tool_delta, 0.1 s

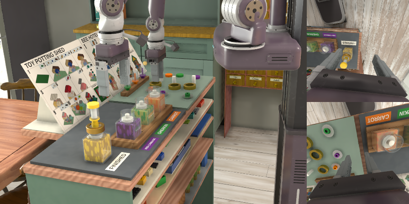R -6 539 1692, 1 100 -1, -36 -1 -93, 42. L -123 380 1129, -1 100 0, -48 0 -88, 94. Base. Camera 1534, -2 36 93, 100 4 0

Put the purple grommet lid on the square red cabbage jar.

R490450523501499500500 L500500500 B500500500
